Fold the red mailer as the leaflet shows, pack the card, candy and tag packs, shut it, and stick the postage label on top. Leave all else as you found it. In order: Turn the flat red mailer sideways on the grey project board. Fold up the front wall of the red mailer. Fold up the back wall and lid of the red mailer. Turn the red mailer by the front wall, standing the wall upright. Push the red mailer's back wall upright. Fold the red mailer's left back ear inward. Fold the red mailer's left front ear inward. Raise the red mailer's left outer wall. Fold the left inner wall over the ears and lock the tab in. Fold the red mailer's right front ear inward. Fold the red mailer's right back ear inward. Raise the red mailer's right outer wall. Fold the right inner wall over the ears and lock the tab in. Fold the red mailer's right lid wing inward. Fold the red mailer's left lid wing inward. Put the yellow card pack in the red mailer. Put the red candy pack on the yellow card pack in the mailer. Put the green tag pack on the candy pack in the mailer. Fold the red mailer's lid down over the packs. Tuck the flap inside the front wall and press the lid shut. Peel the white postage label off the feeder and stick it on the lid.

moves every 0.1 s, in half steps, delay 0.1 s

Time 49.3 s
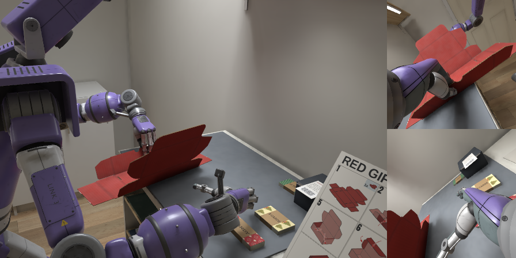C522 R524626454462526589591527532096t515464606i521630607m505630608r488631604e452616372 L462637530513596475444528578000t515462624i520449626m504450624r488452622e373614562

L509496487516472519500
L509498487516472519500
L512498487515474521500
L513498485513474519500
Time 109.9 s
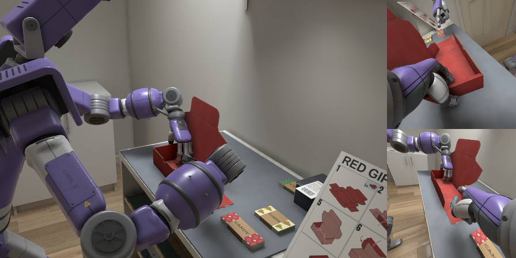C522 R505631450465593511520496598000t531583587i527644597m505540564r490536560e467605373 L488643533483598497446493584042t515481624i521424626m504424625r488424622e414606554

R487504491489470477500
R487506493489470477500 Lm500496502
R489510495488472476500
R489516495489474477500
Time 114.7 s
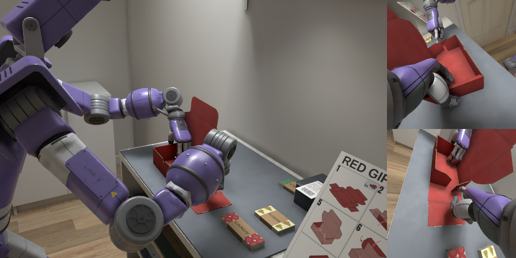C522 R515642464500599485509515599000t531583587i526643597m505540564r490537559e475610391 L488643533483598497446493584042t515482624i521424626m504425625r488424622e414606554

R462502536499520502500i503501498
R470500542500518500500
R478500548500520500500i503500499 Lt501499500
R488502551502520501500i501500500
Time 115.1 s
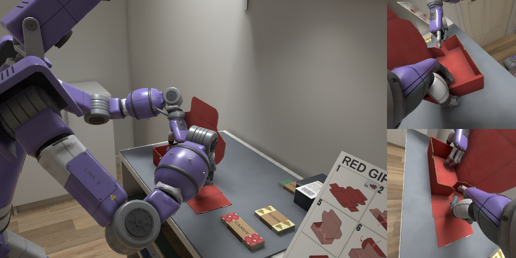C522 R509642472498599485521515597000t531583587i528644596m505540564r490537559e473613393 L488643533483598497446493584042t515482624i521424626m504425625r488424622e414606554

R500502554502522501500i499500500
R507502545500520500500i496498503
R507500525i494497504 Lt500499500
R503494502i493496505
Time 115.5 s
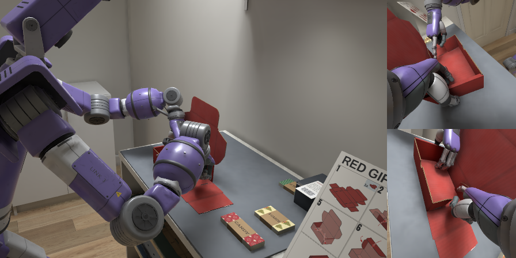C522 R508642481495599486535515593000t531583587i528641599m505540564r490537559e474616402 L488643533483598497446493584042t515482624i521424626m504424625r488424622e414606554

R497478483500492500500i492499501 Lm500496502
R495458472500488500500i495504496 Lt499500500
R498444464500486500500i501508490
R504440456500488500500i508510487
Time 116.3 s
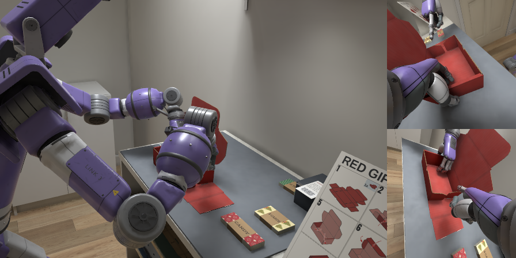C522 R510627467497599486525515596000t531583587i530647592m505540564r490537559e477608392 L488643533483598497446493584042t515481624i521424626m504424625r488424622e414606554

Ri497497503
Ri498497503
hold
hold
Rt500500499i500500501
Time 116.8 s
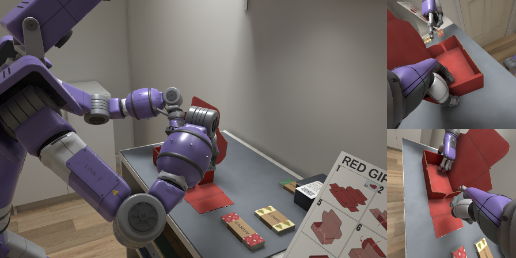C522 R510627467497599485525515596000t531583587i527643596m505540564r490537559e477608392 L488643533483598497446493584042t515482624i521424626m504424625r488424622e414606554

Rt500495509i498495506m500500501 Lm501496502
Rt497471530i494484516m501501504r500501501
Rt491438539i491475521m501502507r500501503
Rt487419526i492469520m501501506r500502506
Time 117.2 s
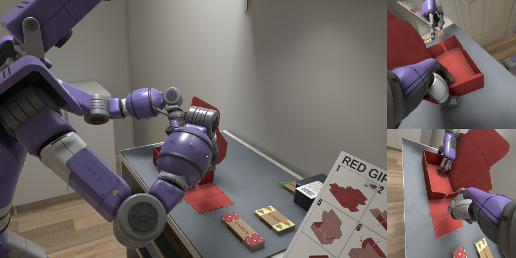C522 R510627467497599485525515596015t529555617i521629611m506541568r490538560e477608392 L488643533483598497446493584042t515482624i521424626m504424625r488424622e414606554

Rt487436507i495477512m500503507r500502506
Rt492462495
hold
Rt498494498
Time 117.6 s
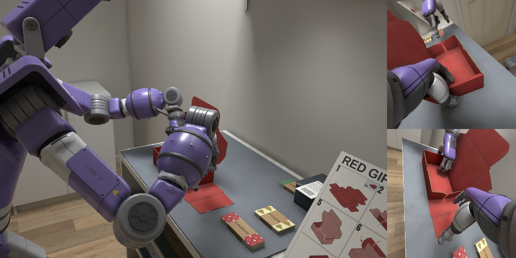C522 R510627467497599485525515596070t516490623i516606623m506544574r490540566e477608392 L488643533483598497446493584042t515482624i521424626m504424625r488424622e414606554

Lm500497503
hold
R503502500t500509502i499490502
R508508499503498500500t500514502i499484502
R514514495506494499500t501514499i500483496 Lm500496502
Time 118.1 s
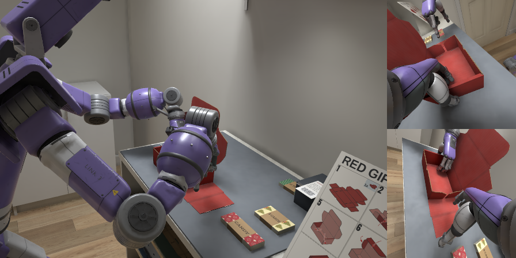C522 R510627467497599486525515596064t515493624i515600625m506544575r490540566e477608392 L488643533483598497446493584042t515482624i521424626m504425626r488424622e414606554

R516516494506492499500t500511494i500488490
R515514496507494497500t500510489i501489483
R515516496506494499500t500511484i501490487
R516516494506492499500t501510488i501491493
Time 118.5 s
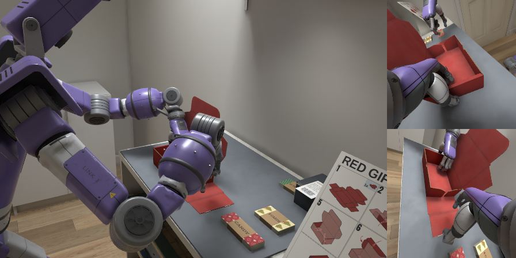C522 R514631465498600490520510597034t516512614i516577609m506544575r490540566e475609390 L488643533483598497446493584042t515482624i521424626m504425625r488424622e414606554

R516516494507492500500i501497499
R516516494508494499500i500498500
R515516496507494497500
R515516496506494499500t500504499i500496499m500500499r500500499
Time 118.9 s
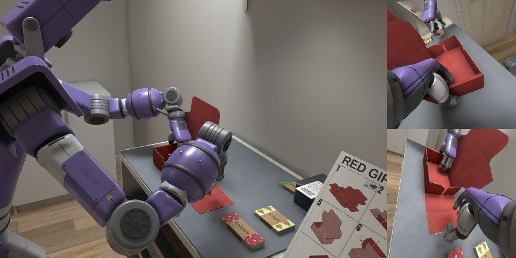C522 R517634465499600495516505599026t516518607i516574608m506544575r490540566e474610389 L488643533483598497446493584042t515482624i521424626m504425625r488424622e414606554

R516516494506494499500t500503500i500499500m500499500r499500500
R516516494506494499500t500503499i500497499m500500499r500500499
R516516494506494499500t501501500i500501500m500500501r500500501 Lm499496502
R515516496507492500500m501500500 Lm499496501
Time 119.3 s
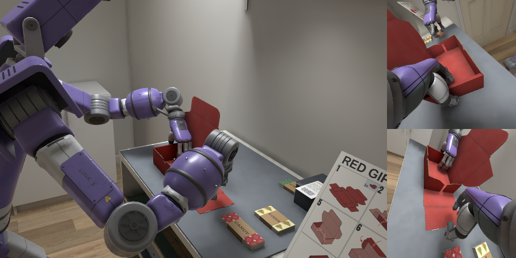C522 R520637464500600499511501599021t516521606i517571607m506544574r490540566e473610388 L488643533483598497446493584042t515482624i521424626m504425625r488424622e414606554

R515516496507492500500m500500501
R515516496506494499500
R516516494507494497500 Lm500497502
R516516494507494497500
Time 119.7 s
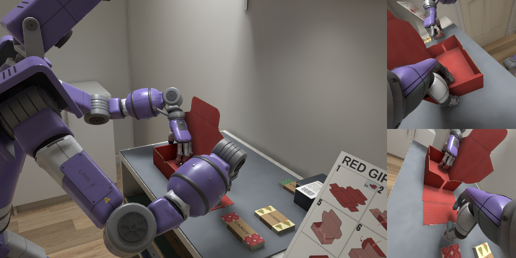C522 R523641463500600504506496600021t517522606i517572607m506544575r490540567e473611388 L488643533483598497446493584042t515482624i521424626m503424625r488424622e414606554

R515516496506494499500m500500499
R513518499506494499500 Lr499499499
R508522503 Lm501497503
R500526507502498501500
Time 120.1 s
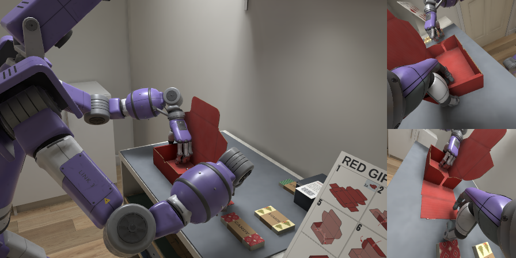C522 R526645462501600509501491600021t517522606i517572607m506544574r490540567e472612389 L488643533483598497446493584042t515482624i521424626m504424625r487424621e414606554

R495528511
R495526511 Lr501500501
R495516514
R494508515
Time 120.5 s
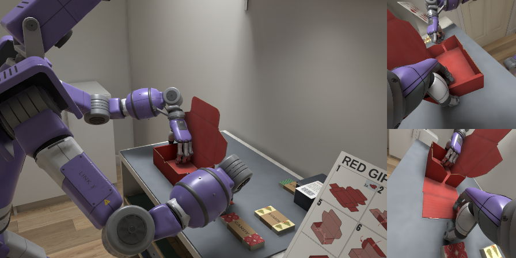C522 R525649464501600509501491600021t517522606i517572607m506544574r490540567e471614391 L488643533483598497446493584042t515482624i521424626m504425625r487423622e414606554

R492508519t500499501 Lr500501500
R491508516500500500500
R493508513 Lm500496502
R496506509504500501500 Lt501500500
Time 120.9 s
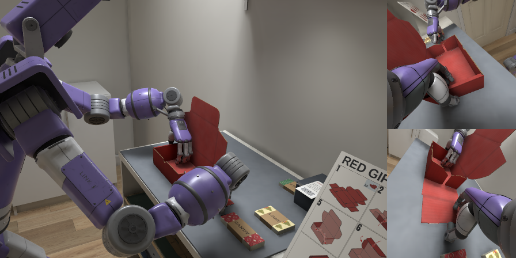C522 R524649466502600509501491600023t515520606i517572607m506544574r490540567e471614392 L488643533483598497446493584042t514482625i521424626m504425625r488424622e414606554

R495498506513500502500t502501501
R496490505523500502500 Lm500495502
R498486503532500501500t503502500
R498482503534500500500
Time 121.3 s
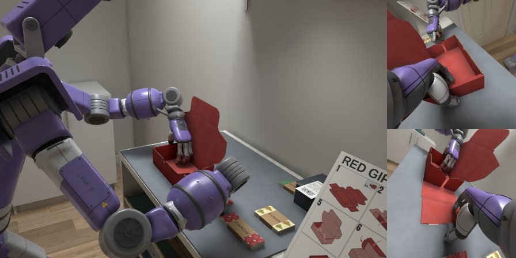C522 R524647467501598520501480598024t515519608i517572607m506544574r490540567e470615391 L488643533483598497446493584042t515483625i521424626m504426625r488424622e414606554

R498480503534500500500t503503499 Lt500498500m500493503
R496480505530500499500
R496478509520500500500t503504498 Lr500499500
R492476514 Lm500492503
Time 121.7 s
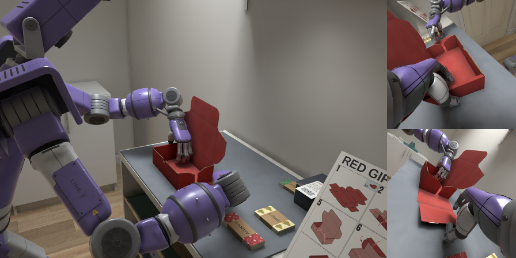C522 R524643468501591541500459591024t516519607i517572607m506544574r490540567e465619389 L488643533482598497446493584043t515483625i521424626m504427625r488425622e414606554

R490476520t503505498 Lm500491503
R488478523 Lt501496500m500490503
R487482525 Lt501496499
R488488521 Lm499489503
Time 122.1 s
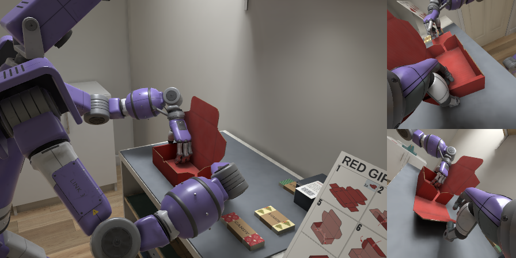C522 R522637470502591542500458591021t517522605i517572607m506544574r490540567e465618389 L488643534482598497446493584043t515483625i521424626m504427625r488424622e414606554

R493498503t502502501 Lt501495499
R497508483499500502500 Lm499488503r499500500
R499516470496500502500t501500502
R501520464494500501500t499498501
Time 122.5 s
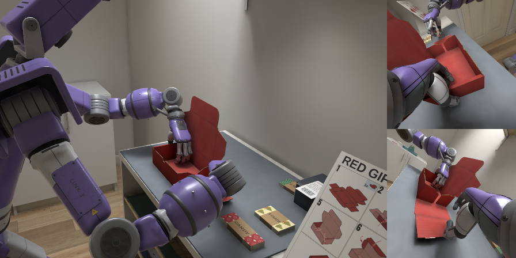C522 R521636470501591541500459591019t519524606i517572607m506544574r490540567e465618388 L487643534482598497446493584042t515482624i521424626m504426625r487424622e414606554

R501530468493500500500t498498500 Lm500488503
R499534474491500499500
R499522487t499499500 Lt501495500m500487503
R501508496 Lm499487503r501500500
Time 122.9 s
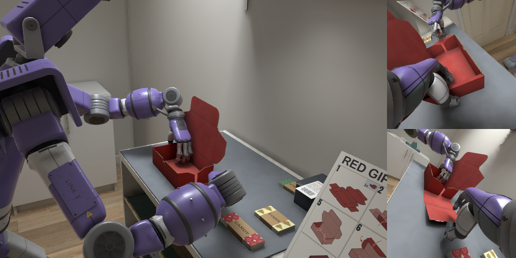C522 R520642463501593536500464593021t517522606i517572607m506544574r490540567e463618384 L487643534482598497446493584042t515482624i521424626m504426625r487424622e414606554

hold
Lm499487503
hold
Lm499486503
R508510503496500499500
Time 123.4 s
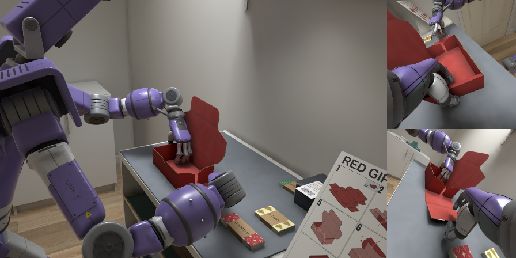C522 R520643463501593536500464593022t517521606i517572607m506544574r490540567e462618384 L487643534482598497446493584041t515481624i521424626m504425625r488424622e414606554

R514524508490500500500
R515528513492500501500
R510518520494500501500 Lt500497499
R503502520500500500500
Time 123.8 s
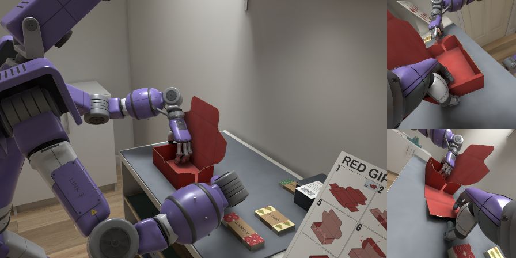C522 R523646465501595532500468595022t517521606i517572607m506544574r490540567e464618387 L487643534482598497446493584041t515481624i521424626m504425625r488424622e414606554

R500494517504500501500
R497486515510500500500 Lt501498500
R496480512510500500500 Lt501499500m500488504
R492482511510500500500
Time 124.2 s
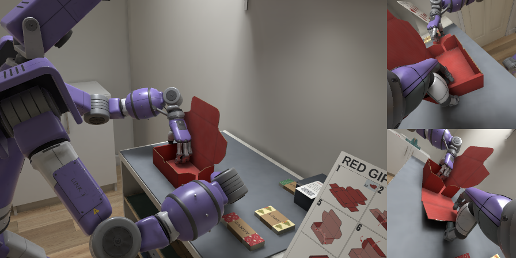C522 R522644468501594535500465594022t517521606i517572607m506544574r490540567e465618389 L487643534482598497446493584041t515480624i521424626m504424625r488424622e414606554

R491488516512502501500
R485486524510500500500
R479474532507500500500 Lt500499500
R477460532
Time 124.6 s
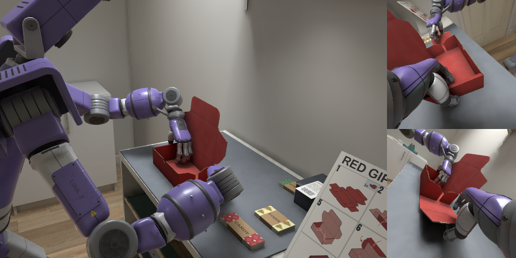C522 R519640472501591541500459591022t517521606i517572607m506544574r490540567e463620389 L488643534483598497446493584041t515481624i521424626m504424625r488424622e414606554

R478452531 Lt500499500
R479450529 Lt500499500
R477452532r500500499
R475458539 Lt500499500
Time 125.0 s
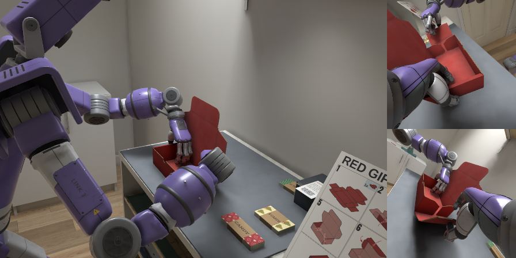C522 R514629480502591542500458591022t516521607i517572607m506544574r490540567e466619390 L488643534483598497446493584042t515481624i521424626m504424625r488424622e414606554

R473464545 Lm499488503
R473472547 Lt500499500
R474478550t502501499e507510535 Lt500500501
R473486555
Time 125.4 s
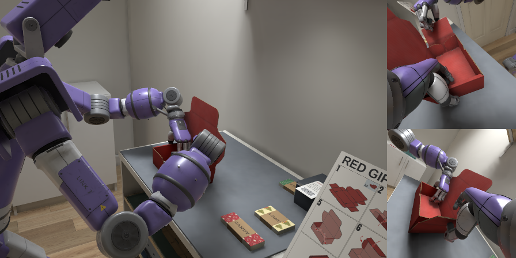C522 R509623488501591542500458591023t515520607i517572607m506544574r490541566e468619394 L488643534482598497446493584042t515481624i521424626m504424625r488424622e414606554

R472494556 Lt501500500
R472508556499500502500t503503498
R471522561499500502500
R477540552496502502500t506506497m500498499
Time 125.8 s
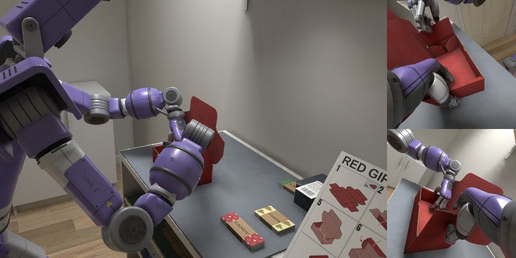C522 R503621499502591541499459591028t513517608i517572607m506547576r490540566e469621402 L488643533482598497446493584046t514485625i521424626m504424625r488424622e414606554

R486554537494502501500t504505498m500498499 Lt502495499
R505534494494500501500
R526498450 Lt502495499
R544480421t501500501 Lt502495500m499490503
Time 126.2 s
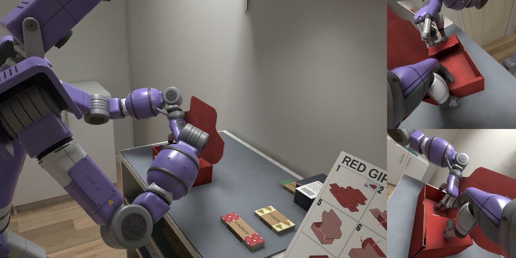C522 R502628500501593537500463593019t519524605i517572607m506543574r490540566e468622403 L488643534483598497446493584045t514484624i521424626m504423625r488424622e414606554

R549482412t500499501 Li500503500m500498501r500505500
R547492411t499498501 Lt501491499i500506499m500502500r500506500
R545498409t498497501 Lt501489499i500506499m500503500
R541504409t498498501 Lt501490499i500503499m500502500
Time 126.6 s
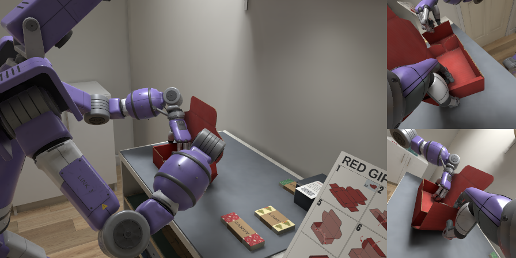C522 R511625484501593538500462593020t519523606i517572607m506543574r490540566e469618394 L488643534482598497446493584043t514484624i521429625m504424624r488429622e414606554

R536508405e483486451 Lt501491499
R533510406 Lt501492499i500498500
R531512406 Lt501494499m500500501
R524510429 Lt501496499i500498500
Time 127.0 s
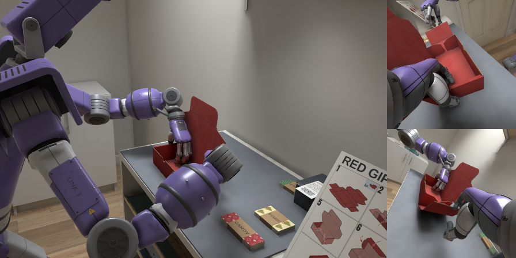C522 R519627461501593538500462593021t517522607i517572607m506543574r490540566e465614380 L487643533482598497446493584039t514482624i521429625m504427624r488430621e414606554

R511506468 Lt501498500i500498500
R504502495 Lt501499500
Lm499497501
Lt500499500i500499500
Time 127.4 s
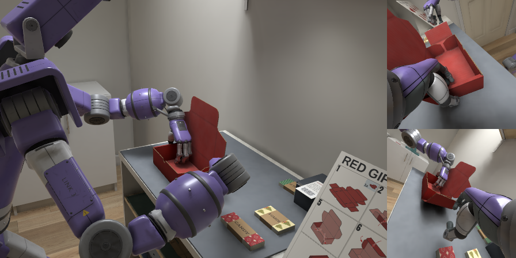C522 R520628457501593538500462593021t517522607i517572607m506543574r490540566e464613379 L488643533482598497446493584040t515482624i521427625m505427624r488430621e414606554

Ri500500501
Rt500498504i499504506
Rt501490513i498514515
Rt501478516i498525515
Rt500471511i500526508
Rt500477503
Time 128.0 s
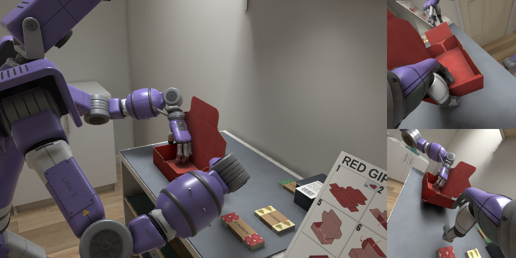C522 R520628457501593538500462593049t518505622i514595624m506543574r490540566e464613379 L488643533482598497446493584041t515482624i521427625m504427624r488430621e414606554

Rt498489499i501506499
Rt497496499
hold
Rt499499500i500501500
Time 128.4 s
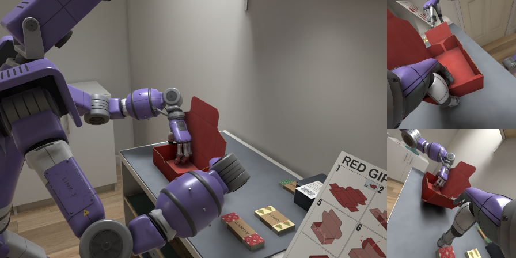C522 R520628457501593538500462593071t515488623i515605624m506543574r490540566e464613379 L488643533482598497446493584041t515482624i521427625m504427624r488430621e414606554

R500506500t500509502i500491502 Lt500497500i500501501m500498502
R499520502t500515502i500485502 Lt501496500
R498534503500498500500t500515501i500485501 Li500502500m500499501r500500501
R495542504500496500500t500510500i500489500 Lr500501500
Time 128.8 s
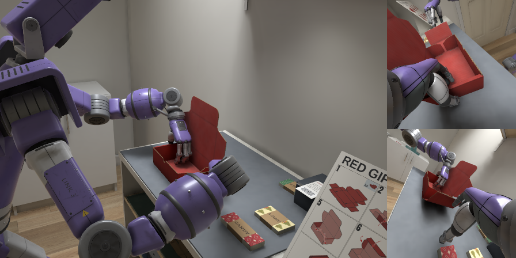C522 R520630457501593538500462593054t515499625i515593626m506543574r490540566e463614379 L488643533482598497446493584040t515482624i521427626m504427624r488431621e414606554

R495536506500494500500t500509500i500489500 Lt500497500
R493514520500492500500t500511500i500489500 Lt500498500
R489492532500492500500t500511500i500491500 Li500499500
R486478537500494500500t500508500
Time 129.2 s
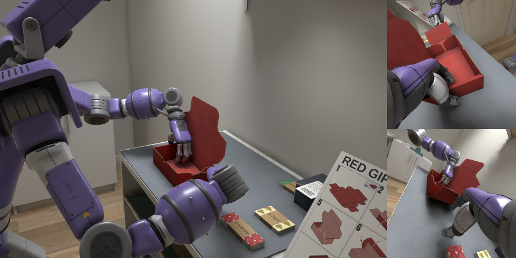C522 R518635461499593538495462592032t515514625i515578626m506543574r490540566e463616382 L488643533482598497446493584040t515482624i521428625m504427624r488431621e414606554

R487474535500496500500t500503499i500494499 Lt500498500
R487476535500496500500t501516497i502480496m500500497r500500498
R488478538500496500500t500499500i500499500m500501500r500500501 Lm500498502
R485480538t500498501i499507501m500500501r500500501 Lt500498500
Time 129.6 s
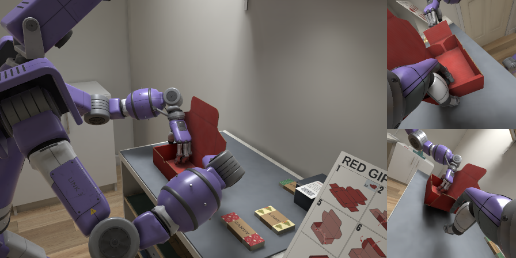C522 R515630468498593537492463592015t515524623i516565624m506543572r490540565e466616385 L488643533482598497446493584040t515483624i521428625m504427624r488431621e414606554

R485482538500496500500m500500502
R484488540t500498500i499504500
R484490540502496501500
R484494540
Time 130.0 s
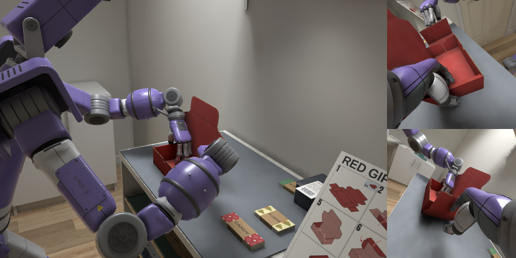C522 R512627476497593537490463592026t515519625i515575625m506543574r490540566e468616389 L488643533482598497446493584040t515483625i521428625m505427624r488431621e414606554

R485496541500498500500
R482502542
R482504542498498499500
R482508542
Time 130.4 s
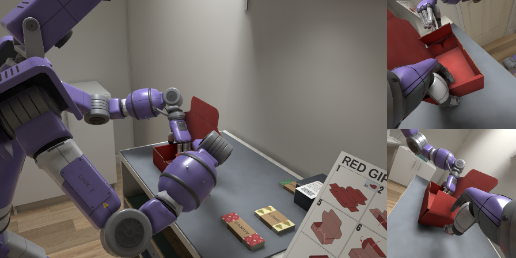C522 R507626485497593537488463592026t515518624i515575625m506543574r490540566e470617395 L488643533482598497446493584040t515483625i521428625m505427624r488431621e414606554

R485512538497500500500
R485520534493500500500i500501501
R489522526488500499500
R494516515
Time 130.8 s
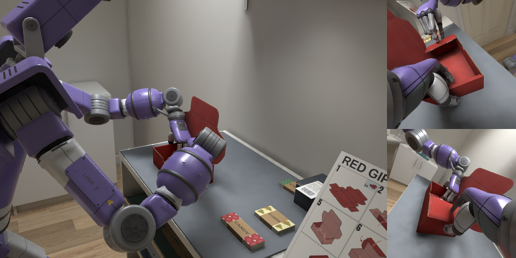C522 R505629492497594533488466593026t515518624i515576626m506543574r490540566e470618399 L488643533482598497446493584040t515483625i521428625m505427624r488431621e414606554

hold
R502502501
hold
R502502501t500503500i500494499
R502508497497500500500t500505500i500492499
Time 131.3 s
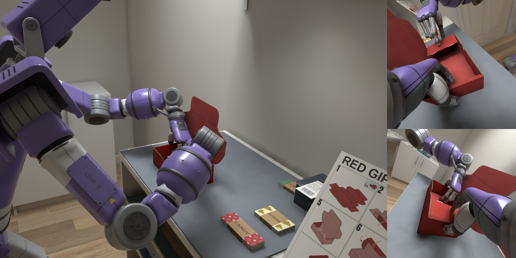C522 R504630493497595531488468594026t515519624i515575626m506543574r490540566e471619401 L488643533482598497446493584040t515483625i521428625m505427624r488431621e414606554

R504512495t500505500
R505514494t500499500i500494500
R504512495498500499500i500495500
R504512495496500499500t501507499i501493499
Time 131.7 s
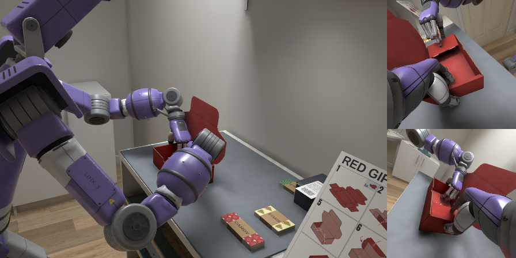C522 R505633492497595530488470595021t515520624i515569626m506543574r490540566e471619400 L488643533482598497446493584040t515483625i521428625m505427624r488431621e414606554

R502512497i501494498m500500498r500500498
R504512495t501509499i501492498m500500497
R504514495497500500500r500500498
R504514495496500499500r500500498
